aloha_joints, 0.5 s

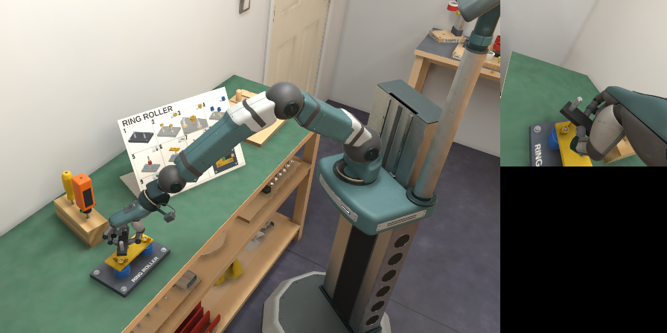R joints 4 49 80 4 11, 790 -26 122, 19 10 -98, 96 -22 16, 10, tips 17 30 106, 18 64 109, 6 45 63. Torso joints 670. Base. Camera 916 920 1133, -37 -70 -62, -91 42 7
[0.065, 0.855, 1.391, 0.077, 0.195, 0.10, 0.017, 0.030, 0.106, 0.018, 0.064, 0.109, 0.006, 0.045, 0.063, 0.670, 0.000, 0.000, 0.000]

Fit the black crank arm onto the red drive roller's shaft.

[0.066, 0.866, 1.392, 0.065, 0.195, 0.00, 0.020, 0.054, 0.094, 0.024, 0.036, 0.086, 0.006, 0.045, 0.063, 0.670, 0.000, 0.000, 0.000]
